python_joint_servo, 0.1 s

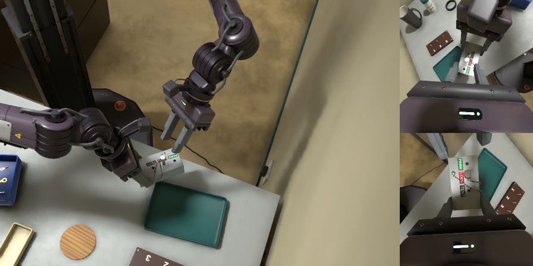R joints 16 27 -55 93 -30 -46 10, 436 2 914, 34 34 -88, 93 -22 28, 60. L joints 3 26 -15 101 -68 -31 -3, 435 81 992, 22 -58 -78, -96 1 -28, 36. Torso joints 945. Base. Camera 757 -169 1898, -30 31 -90, 56 82 10
right.servo_j([0.285, 0.466, -0.961, 1.627, -0.522, -0.805, 0.169])
right.gripper.move(0.060)
left.servo_j([0.047, 0.455, -0.267, 1.758, -1.188, -0.549, -0.050])
left.gripper.move(0.036)
torso.move(0.945)
base.move(0.000, 0.000, 0.000)

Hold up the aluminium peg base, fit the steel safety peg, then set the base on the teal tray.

right.servo_j([0.281, 0.472, -0.960, 1.636, -0.517, -0.799, 0.169])
right.gripper.move(0.050)
left.servo_j([0.057, 0.438, -0.297, 1.712, -1.146, -0.553, -0.097])
